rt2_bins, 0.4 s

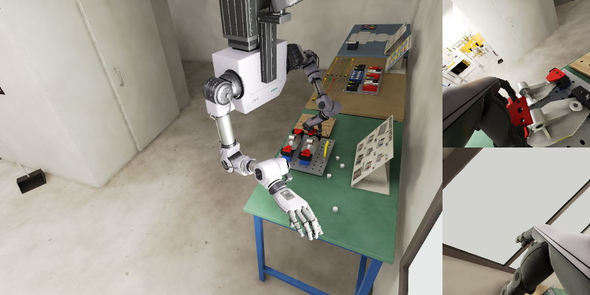R 535 -311 405, 51 -19 -84, 85 -7 53, 96, tips 15 -12 123, 26 105 124, 5 106 125, -16 106 122, -40 102 103. L 63 423 192, 0 1 -100, 90 43 0, 29, tips 14 -17 110, 24 -77 111, 5 -45 62, -12 -43 55, -28 -40 51. Base. Camera 826 -770 1152, -67 44 -60, 63 77 -13

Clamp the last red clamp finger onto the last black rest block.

0 128 128 128 128 128 128 0 128 128 128 128 128 128 128 128 128 128 128 128 128 128 128 128 128 128 128 128 128 218 128 128 128 128 128 128 128 128 128 128 128 128 128 128 128 130 198 145
